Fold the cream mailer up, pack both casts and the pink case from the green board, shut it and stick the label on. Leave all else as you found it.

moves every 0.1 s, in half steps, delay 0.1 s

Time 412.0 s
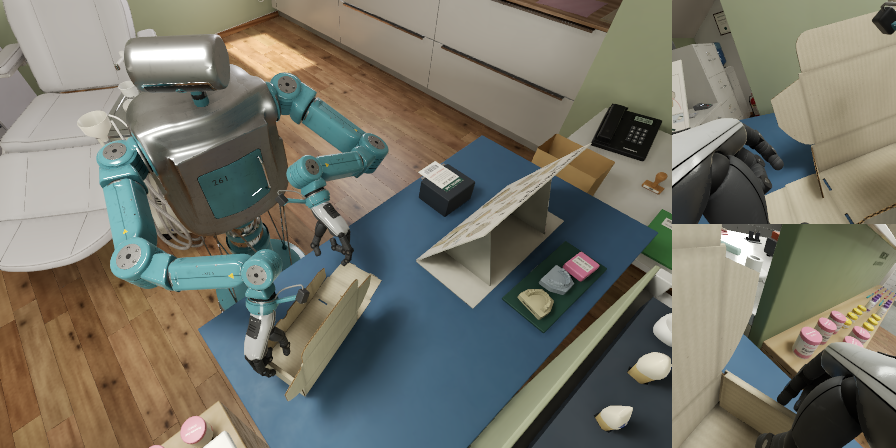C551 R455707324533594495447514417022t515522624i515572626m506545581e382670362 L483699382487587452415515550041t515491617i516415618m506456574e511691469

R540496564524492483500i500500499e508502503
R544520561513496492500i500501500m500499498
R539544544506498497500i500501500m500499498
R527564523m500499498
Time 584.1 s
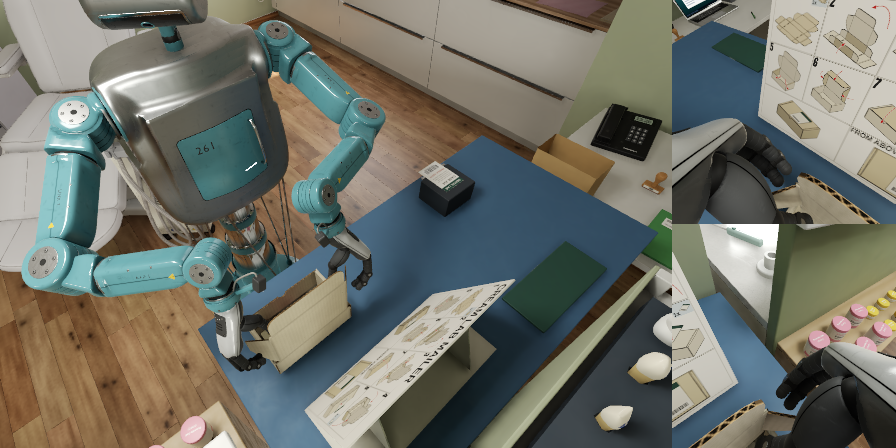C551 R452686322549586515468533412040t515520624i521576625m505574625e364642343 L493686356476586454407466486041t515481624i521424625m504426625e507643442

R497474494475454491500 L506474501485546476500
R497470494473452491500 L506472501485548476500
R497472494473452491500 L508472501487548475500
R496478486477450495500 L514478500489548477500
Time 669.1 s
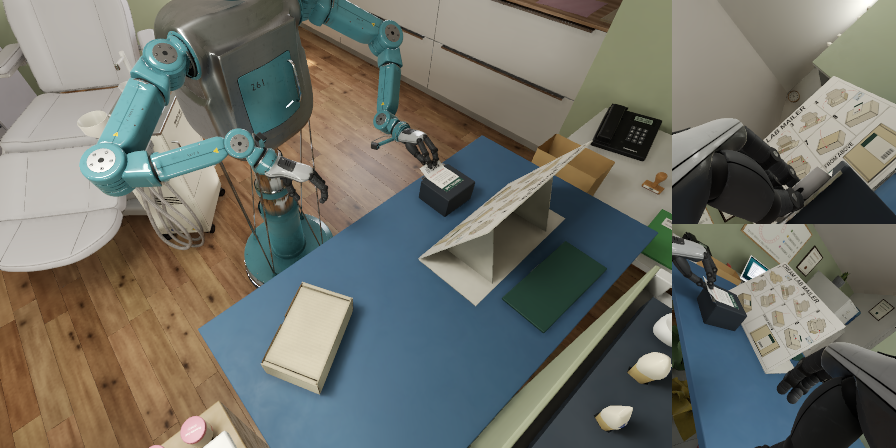C551 R470682419522597495595478478058t515510624i521583626m505583625e367639403 L558705469549557434465582546000t516460624i524450625m503449625e530655571

Le504494498
Li494513494
hold
L496498500
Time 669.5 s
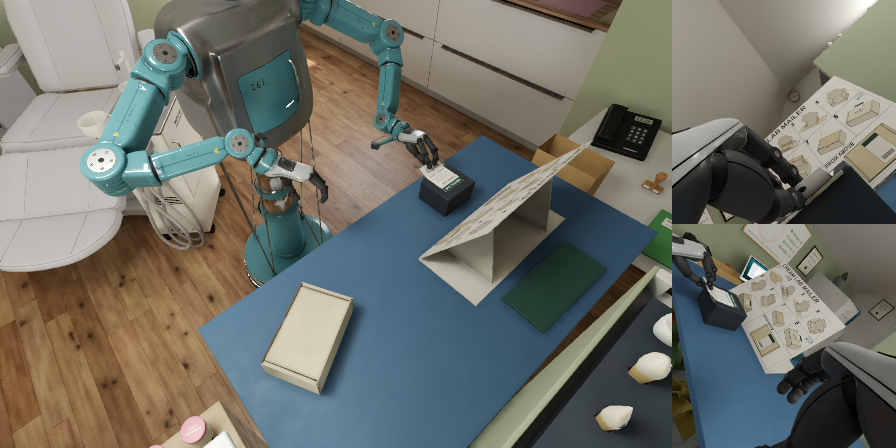C551 R470682419522597495595478478058t515510624i521583626m505583625e367639403 L558705469549557434466582545000t516460624i523450625m503449625e531655570

L500484498
L503468494
L507460491
L509460489
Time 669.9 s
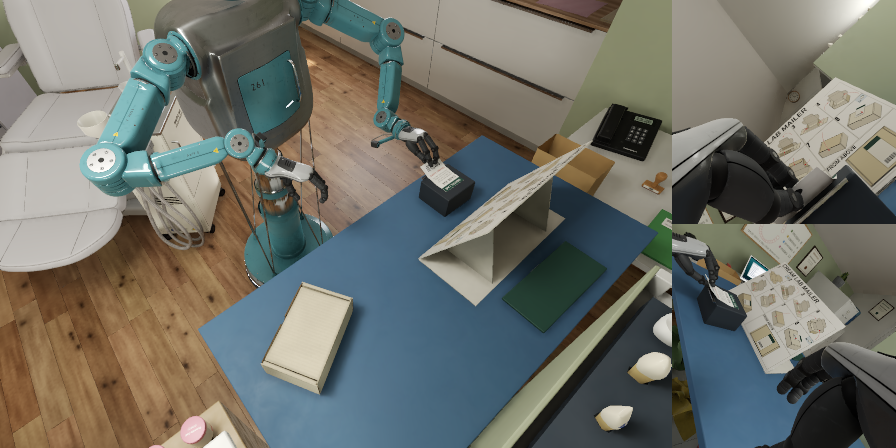C551 R470682419522597495595478478058t515510624i521583626m505583625e367639403 L559700468549557434466582546000t515460624i521450625m503449625e532652571

L511460487
L512462484
L512464484
L512462484e509480493
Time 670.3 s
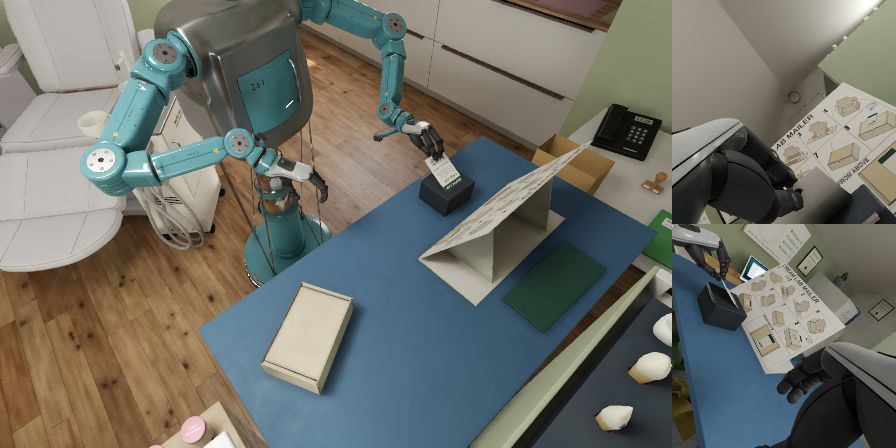C551 R470682419522597495595478478058t515510624i521583626m505583625e367639403 L561692466549557435465582546000t515460624i521450625m503449625e533649571

L512464484e509478493
L512464482
L512464482
L510466485
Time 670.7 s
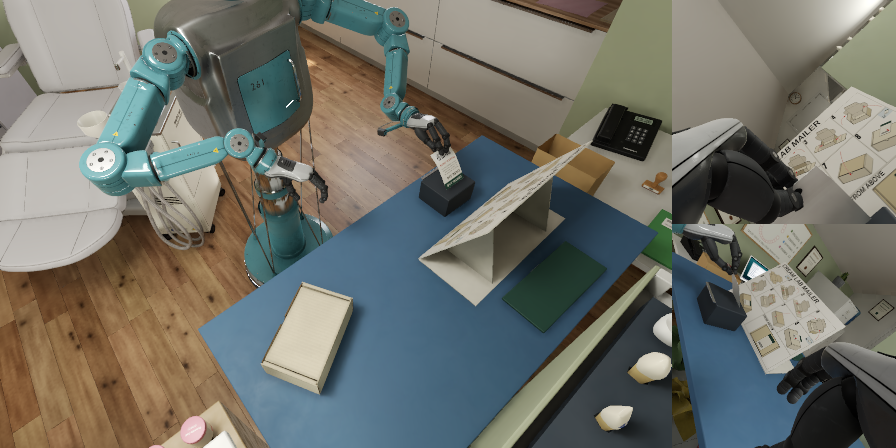C551 R470682419522597495595478478058t515510624i521583626m505583625e367639403 L564685462549557435465582546000t515460624i521450625m503449625e535645570

L507478491
L504492498
hold
hold
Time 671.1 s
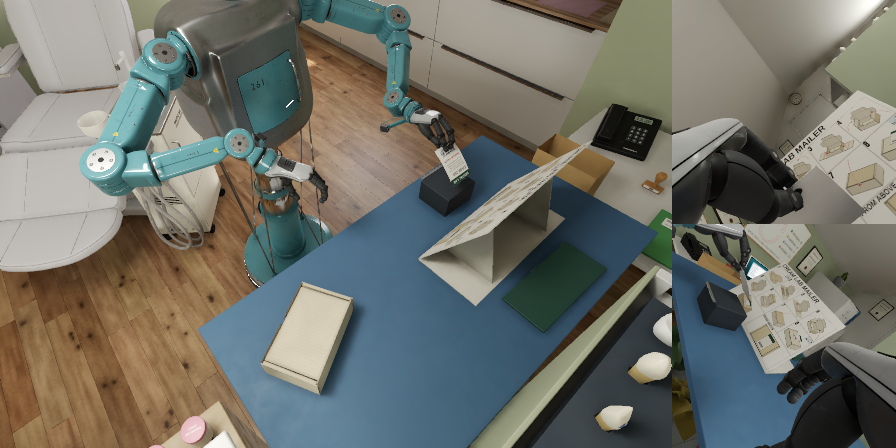C551 R470682419522597495595478478058t515510624i521583626m505583625e367639403 L565681460549557435465582546000t515460624i521450625m503449625e536644570

hold
hold
B500496499
B501489498
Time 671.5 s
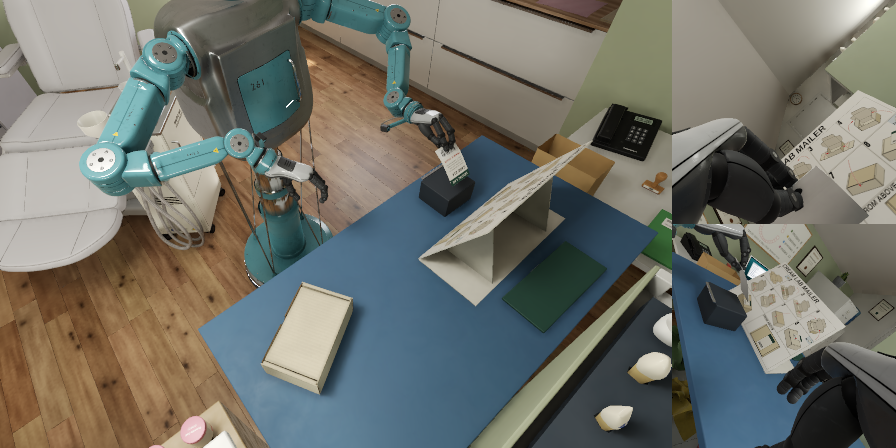C551 R470682419522597495595478478058t515510624i521583626m505583625e367639403 L565681460549557434465582546000t515460624i521450625m503449625e535644569

B501481497
B502473496
B502465494
B502458493
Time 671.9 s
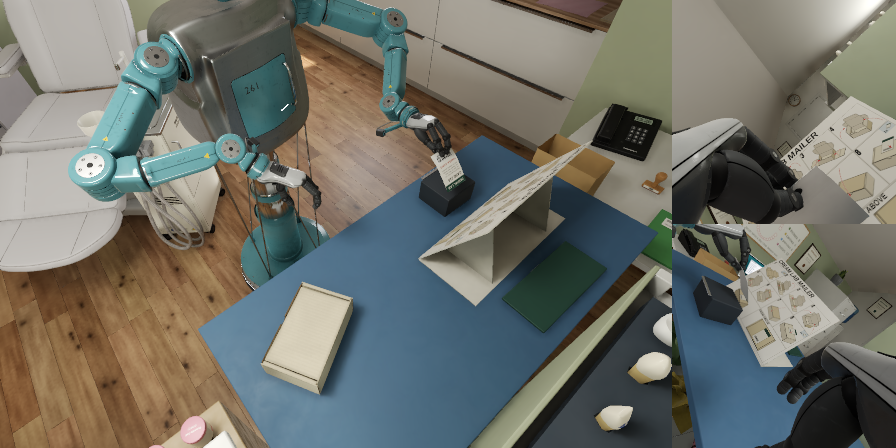C551 R463682411522597494595478477058t515510624i521583626m505583625e358639395 L559681452548557434466582546000t515460624i521450625m503449625e529644559

B502452492
L498498498 B503446491
B503441490
B504437490
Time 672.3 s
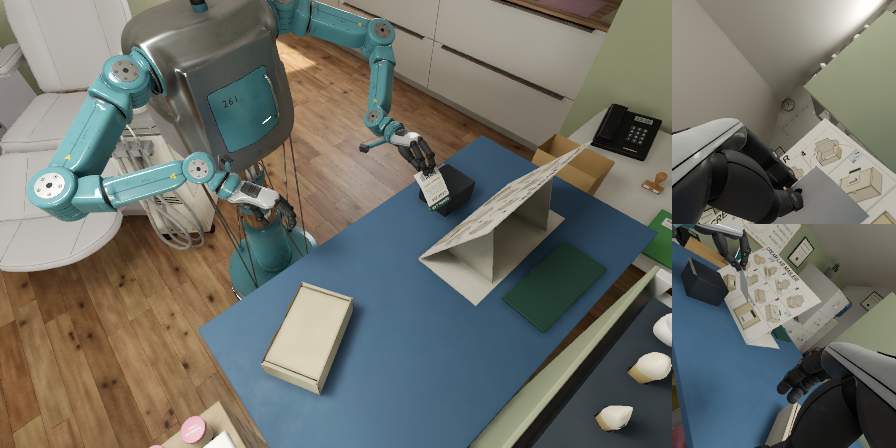C551 R447682393521597494594478474058t515510624i521583626m505583625e340639378 L543681431547557433467582547000t515460624i521450625m503449625e515644538

B504434489
B504431489
B503430489
B503429489
